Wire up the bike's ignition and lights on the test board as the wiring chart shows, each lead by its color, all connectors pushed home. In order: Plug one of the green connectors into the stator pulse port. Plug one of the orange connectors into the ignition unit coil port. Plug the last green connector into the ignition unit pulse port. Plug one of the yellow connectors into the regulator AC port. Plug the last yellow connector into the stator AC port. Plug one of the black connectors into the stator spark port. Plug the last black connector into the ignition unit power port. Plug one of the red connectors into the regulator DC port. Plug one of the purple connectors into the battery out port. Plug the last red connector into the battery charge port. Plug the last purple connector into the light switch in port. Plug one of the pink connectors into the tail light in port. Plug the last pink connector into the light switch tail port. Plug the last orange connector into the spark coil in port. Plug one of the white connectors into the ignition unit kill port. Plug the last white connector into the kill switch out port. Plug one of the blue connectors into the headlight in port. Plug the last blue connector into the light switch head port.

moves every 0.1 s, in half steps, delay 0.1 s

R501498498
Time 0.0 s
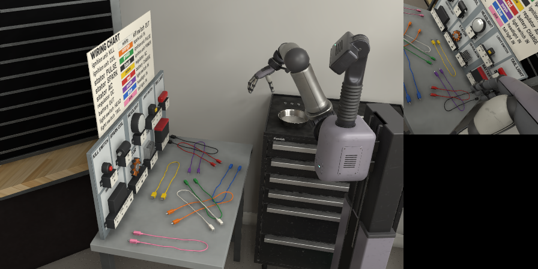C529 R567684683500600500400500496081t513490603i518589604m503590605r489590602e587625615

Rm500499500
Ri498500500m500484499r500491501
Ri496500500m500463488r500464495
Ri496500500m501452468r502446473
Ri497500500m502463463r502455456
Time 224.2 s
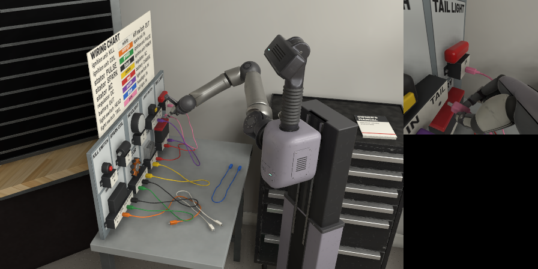C529 R463718692436574519529500596003t514528604i513550605m506538552r491536547e552655666

hold
hold
hold
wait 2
R496498499497488489500
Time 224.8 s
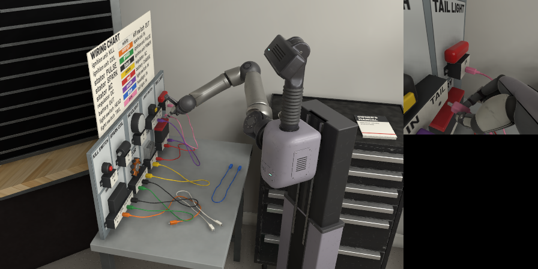C529 R463718692436574519529500596003t514528604i513550605m506538552r491536547e552655666

R492496499494480479500
R487496500493480481500
R487496500
R489498501499494496500
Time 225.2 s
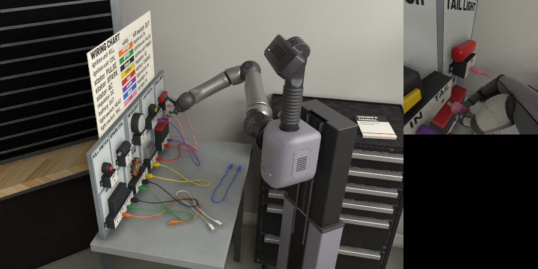C529 R461718692441580512521501598003t514528604i513550605m506538552r491536547e552655666

R490498499
R492498499t500508497
R492498499
R490500499
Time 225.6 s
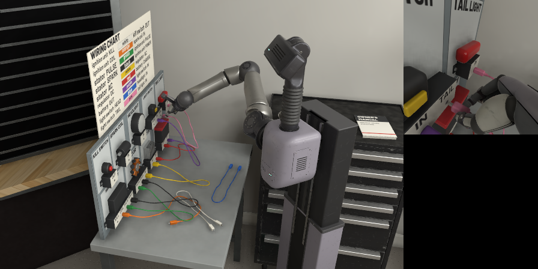C529 R460718692442580511519500598003t513528604i513550605m506538552r491536547e551655666

R489500501
R492498499
Rt501509498i502491497
Rt502511497i502489496
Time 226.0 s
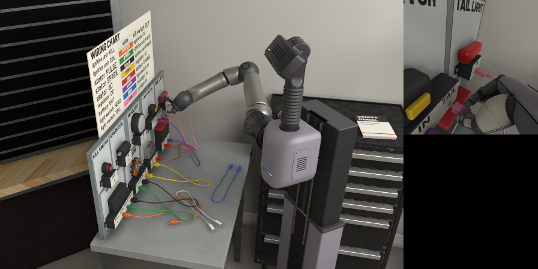C529 R459718693442580511519500598003t512528604i513550605m506538552r491536547e550656666

Rt502513496i502487495
Rt502515495i502485494
Rt503516494i503483493
Rt503518493i503482492
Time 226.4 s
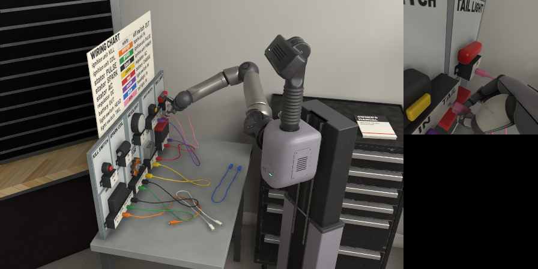C529 R459718693442580511519500598002t512529604i513549605m506538552r491536547e550656666

R495500496500502500500t504526487i505474486m500500501
R494500494500504500500t506533481i506467478
R489502490500506500500i501466477
R487500487500508500500t507533481i505466477
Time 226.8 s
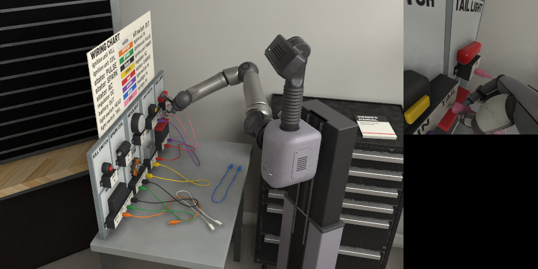C529 R459718693442581512521500598000t511530603i515549605m506538553r491536547e549656666

R486500491500508500500i507466478
R483502493500510500500
R481502494500508500500
hold
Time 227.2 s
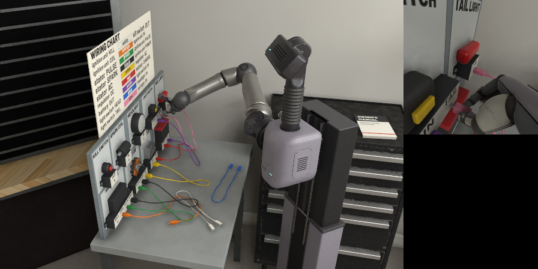C529 R458718692443581515526500597001t511530604i513549605m506538553r491536547e547657667

hold
hold
hold
R485504495499504502500
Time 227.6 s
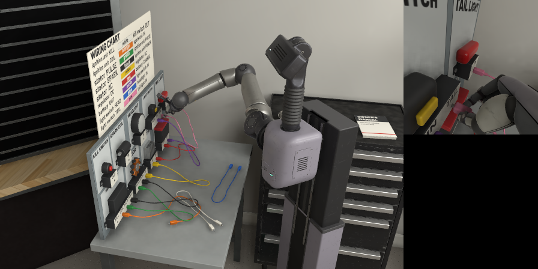C529 R458718692443581516528500596000t511530604i513549605m506538553r491536547e546658667

R481504494499508502500e479508500
R477504495500510500500t509533481i508467479
R474502496500510500500
hold
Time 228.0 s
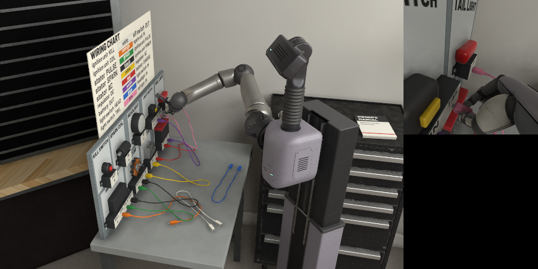C529 R457718692444581519532500595000t511531603i513549605m506538553r491536547e544659667

Rt507533480i508466478
hold
hold
R485504495
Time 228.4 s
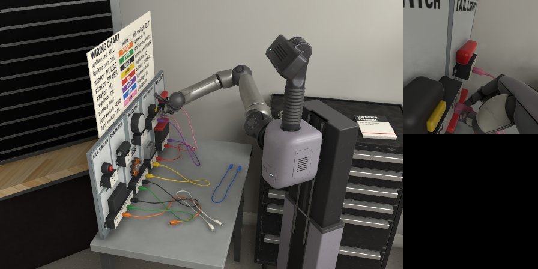C529 R456718693445581521535500594000t509532603i513550605m506538553r491536547e542660667

Rt509531483
hold
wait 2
R490504497t507525487i506470484
R494504498t503510496i502487496
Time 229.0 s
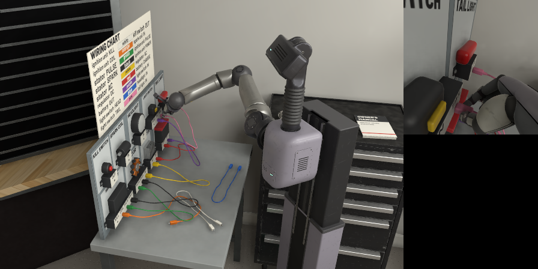C529 R456718692445581521535500594000t509533603i513551605m506538553r491536547e542660667

R498504499t500499500i500501500
R503500499t500498500i500502500
R510484495t500497500i500503500
R521464488t500496500i500503500
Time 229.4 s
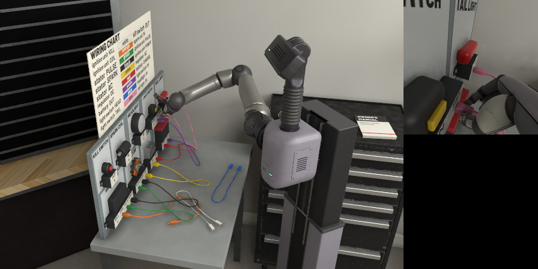C529 R456719692444581520534500594003t508530603i513553606m506538553r491536547e543659667

R528440465500502500500t502489501i500508500m500500502r500499503e531468489
R529432436t503490501i500506499m500499505r501498505e527468488
R519454397t503493501i500503499r501498506e505480491
R506488365502500501500t502497501m499500505r500499505e478500497
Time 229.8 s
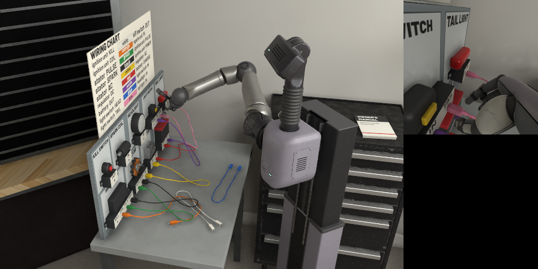C529 R460710687444580520535501594015t511521604i513560605m506537556r492535551e547655666

R496528350502494501500m499500505e452540512
R489556345500490500500i500500501r500500502e433588525
R485574350500486500500t501500500m500500502e420626527
R480584355498484499500m500500501e411638515
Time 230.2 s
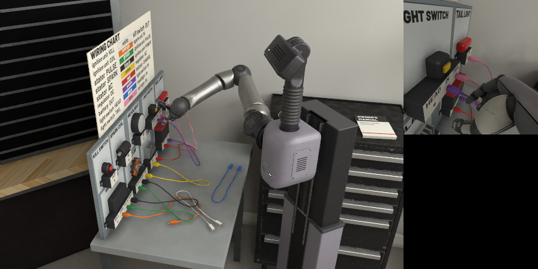C529 R460714664444580519532500595017t512519604i513560605m505537561r492534555e542659667

R476592358499480497500e404634497
R473598361499478496500e404622478
R476602364500476494500
R480604365500476494500
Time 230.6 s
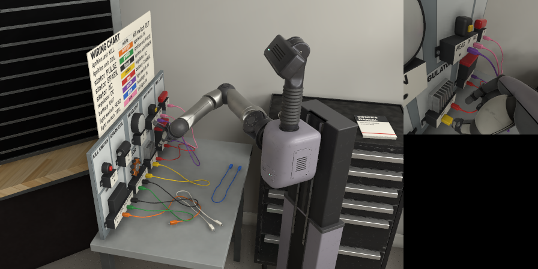C529 R456729642443581513522500598017t513519604i513560606m505537562r492534555e527681667

R490604367498476493500
R504600365499478491500
R523592363499478491500
R541584360500478494500e445578430
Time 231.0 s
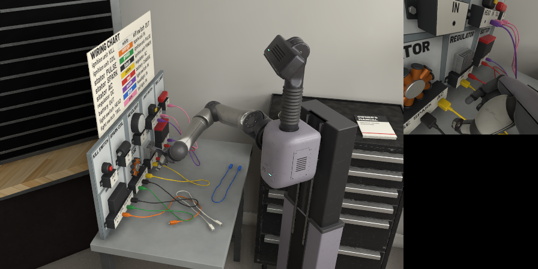C529 R455746621446584505510500600017t513519604i513560606m505537562r492534555e514698659

R557572361499476497500e442546427
R569560363499474504500e431510421
R583546367500472513500e420482409
R593534374499468523500e413460392
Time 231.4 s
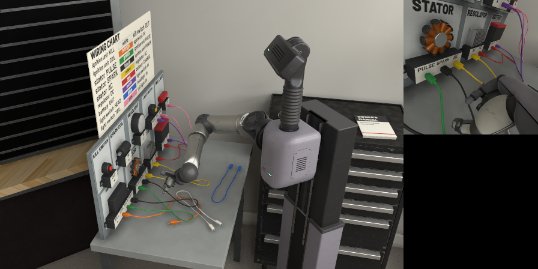C529 R464758598446584498496501600017t513519604i513560606m505537562r492534555e505707647

R596524390497464528500e415446378
R592518410496464532500e424442358
R571520430495468530500e442454366
R547528446496476526500e465484381
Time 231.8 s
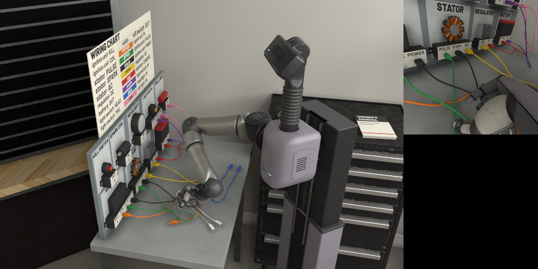C529 R479762580436575484477501597017t513519604i513560606m505537562r492534555e492701628

R521534461497486516500e481500414
R504534476e491504443
R496524486
hold
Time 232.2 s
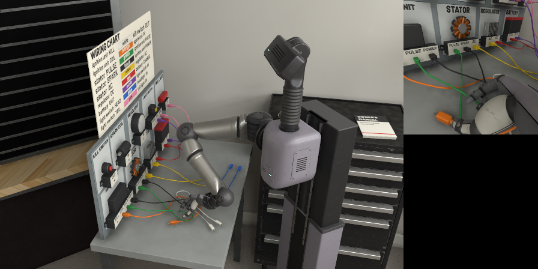C529 R482766574430568478469500595017t513519604i513560606m505537562r492534555e487699612

hold
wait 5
R502498501
hold
hold
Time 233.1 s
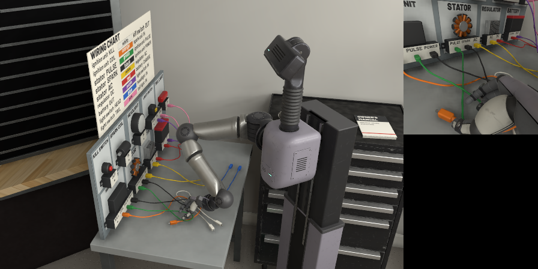C529 R481768573431569478469500595017t513519604i513560606m505537562r492534555e487699611

hold
R491512495500498500500e498494487
R478524491500496500500e497490478
R468532488500494500500e497492476
R466532489e499496479
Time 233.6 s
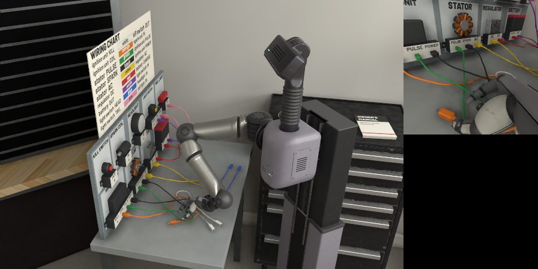C529 R480769573431568477468500595017t513519604i513560606m505537562r492534555e487698609

R473526491e500502487
R481518494
R489510494
hold
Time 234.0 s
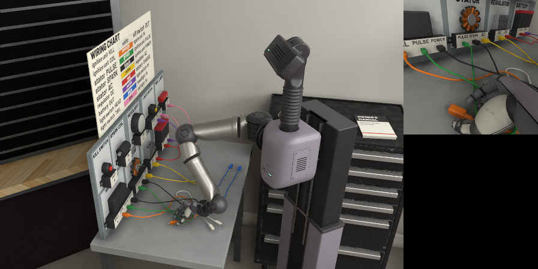C529 R475774572431568476467500594017t513519604i513560606m505537562r492534555e486698607

hold
hold
hold
Rt500505500i500493499
R503500499
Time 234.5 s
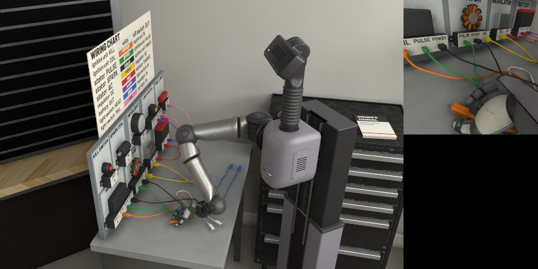C529 R475774571431569476467500594017t513519604i513560606m505537562r492534555e486698607

Ri500494500
Rt500504500i500496500
Rt500503500i500496500
Rt500504500i500495500
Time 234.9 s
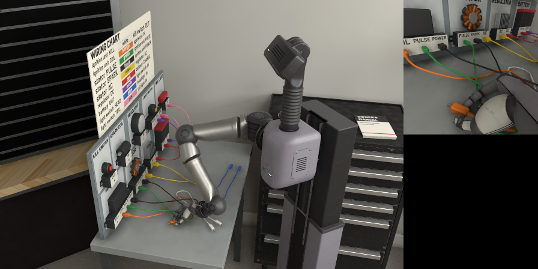C529 R475775571431569476467500594007t513525604i513553605m505537562r492534555e487698607

Rt500504500i501495500
Rt500504500i501495500
Rt500504499i501495499
Rt501511496i502489495m500500498r500500499
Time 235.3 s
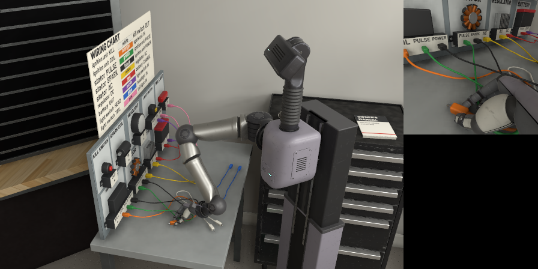C529 R475775571431569476467500594004t513527605i514550606m505537562r492534555e486698607

Rt502518493i503482492m500500497r500500497
Rt502520492i503482491
Ri502482492m500500497
Ri501481492r500500498
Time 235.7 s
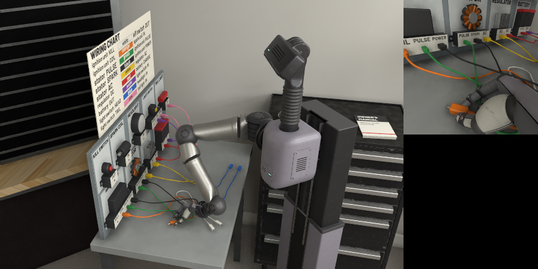C529 R475775571431569476467500594002t512528604i515548605m505537559r492534552e486698607

Rm500500497r500500498
Rr500500498
hold
Rm500500498r500500498
hold
R494498492
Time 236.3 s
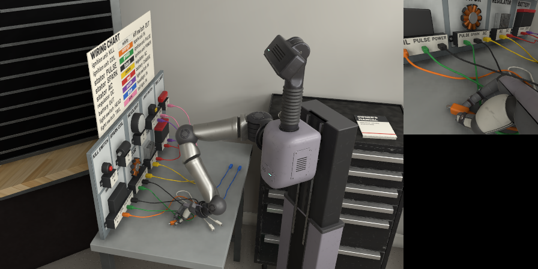C529 R475775571431569476467500594002t512529604i513548606m505537556r492534549e487698607

R482494477t503518493m500500498r500501498
R465486457
R453474439
R453462437t502520493i504480491m500501499r500501499
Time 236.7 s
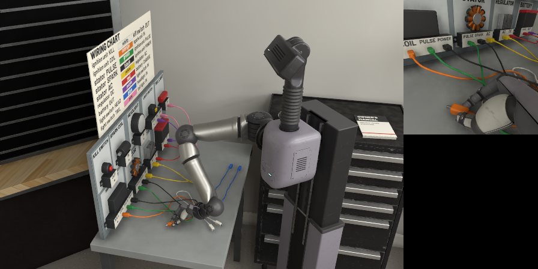C529 R471774567431569476467500594002t512529604i513548606m505537554r492535547e486697605

R464448449
R468432475499508502500
R462414500499518502500e496442513
R448400532500528500500e500410519
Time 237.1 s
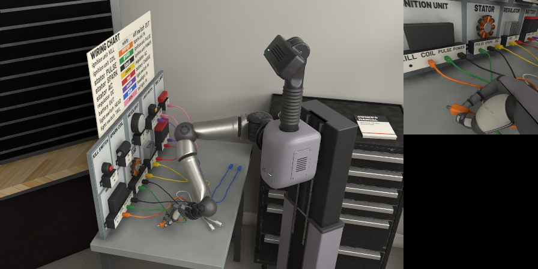C529 R465765560431568477468500595002t512529604i513548606m505538553r492536546e486693602

R433388558500534500500e505396542
R432380581500536500500e514394561
R440372594500538500500e524396575
R462366599500538500500e536392572
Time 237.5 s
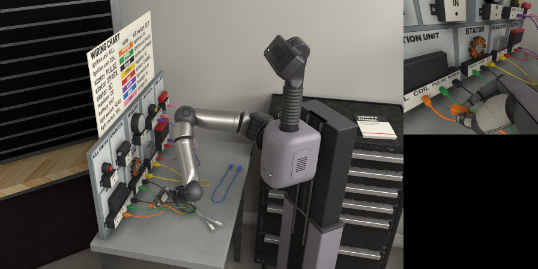C529 R454748570428568489486500599002t512529604i513548606m505538553r492536546e486678607

R487360599500540500500e548378560
R502366591500544500500e557376539
R501378582500546500500e558386521
R482408568500544500500e544424508
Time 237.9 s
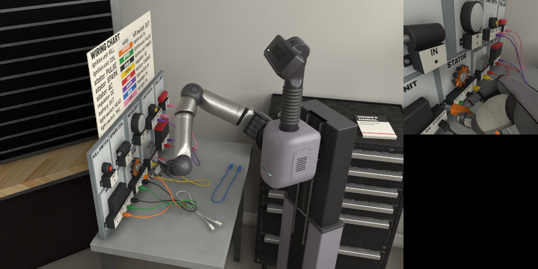C529 R451727586427569505507501600002t512529604i513548606m505538553r492536546e493660618

R454444550500534500500
R440476535501522498500
R443494521
R460500512502504501500
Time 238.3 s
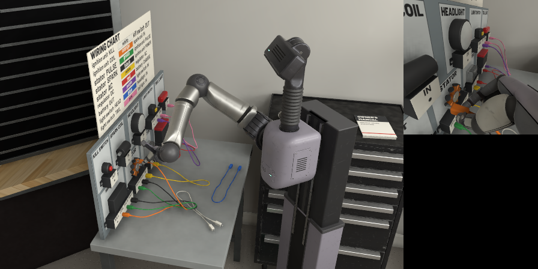C529 R444718594430569517525501597002t512529604i513548606m505538553r492536546e498651619

R480500504
hold
hold
hold
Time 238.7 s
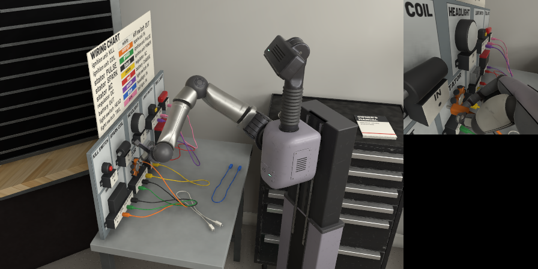C529 R440718595430569519526500597002t512529604i513548606m505538553r492536546e497652618

hold
hold
hold
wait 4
R496498501501502498500
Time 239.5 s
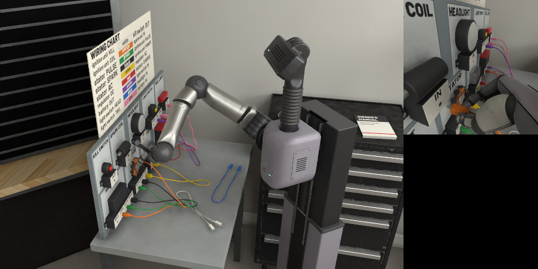C529 R440718595430569519526500597002t512529604i513548606m505538553r492536546e497652618

R489498501499504496500
R487498502
R487498500
R491498501
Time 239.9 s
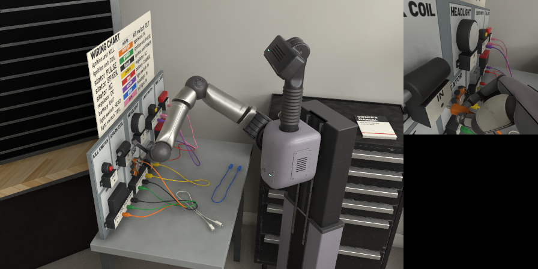C529 R439718596431570519527500596002t512529604i513548606m505538553r492536546e496652618

R491498501
R491498501
R491498501
hold
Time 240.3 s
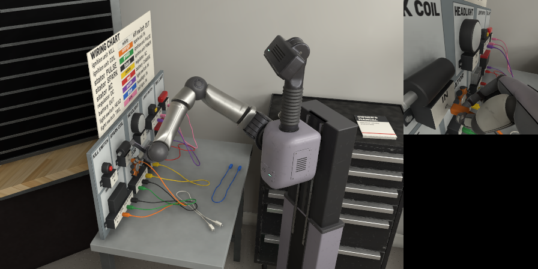C529 R437718596432570520528500596002t511529604i513548606m505538553r492536546e496653617

hold
hold
R497500497500502500500t505524490i505476488
R496500494500506500500t508534481i508466479r500500501
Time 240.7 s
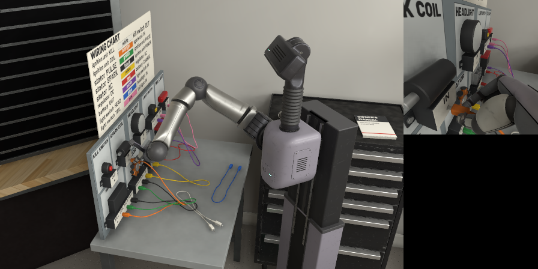C529 R437718596431570520528500596002t510529604i513548606m505538553r492536546e496653617

R492500493500508500500t508536480i508465477
R487500494500510500500t508536479i508464476
R485500493500510500500
R485500495499510502500
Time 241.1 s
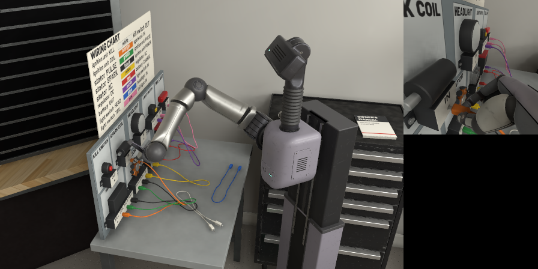C529 R436718596432570522531500595001t510530604i513548606m505538553r492536547e495654616

R485502495
hold
hold
hold
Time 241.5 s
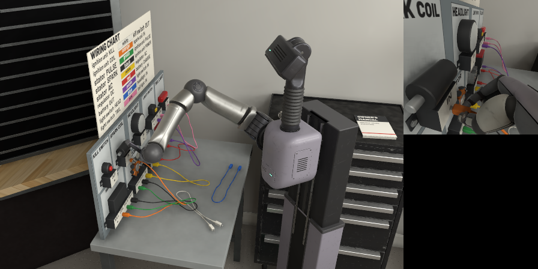C529 R436718596433570525536500593000t510531604i513549606m505538553r492536547e494654614

hold
R486502498500504500500t509534481r500500499
R482502496500508500500
R478502497500510500500
R477504499500508500500
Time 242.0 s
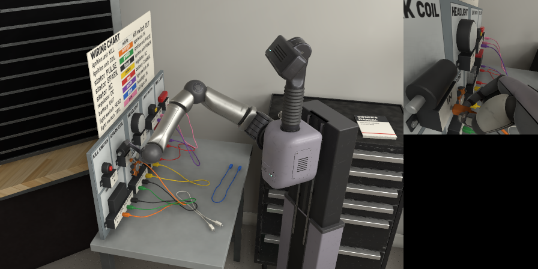C529 R435718596434570527538500593000t510531604i513549606m505538553r492536547e494655613

R477504499
hold
Rt509533480
R486504498499500502500
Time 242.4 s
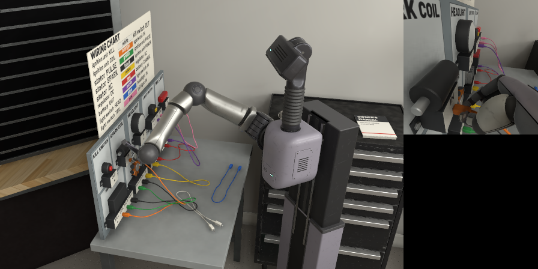C529 R434718596435570530542500591000t509532603i513550606m505538553r492536546e493656611

hold
hold
R492502499t507524488i506469484
R497502501t502508497i502488496
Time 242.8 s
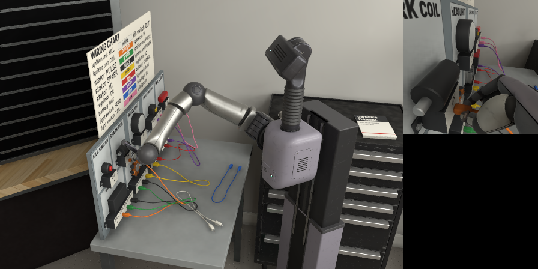C529 R434718596435570530542500591000t508534603i513551606m505538553r492536546e493656611

R501502503t500499500i500501500
R506500502t500498500i500502500
R514486496t500497500i499503500
R523466486502496501500t500496500i499503500e515470499
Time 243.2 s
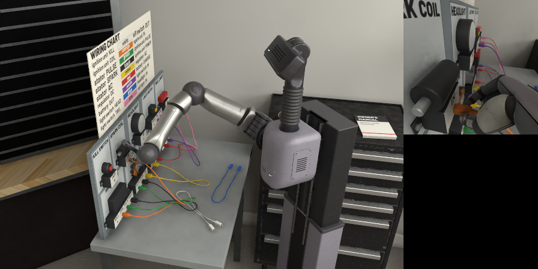C529 R434718596435570529542500591003t508531603i513553606m505538553r492536546e494655612

R531446468502482501500t503489501i500508499m500498503r500499504e527450494
R534434448501466503500t504490501i500506499m500499503r500498506e535440496
R533440431501446504500i500504499m500500505r500498507
R530454421501430504500t502497501m500500505
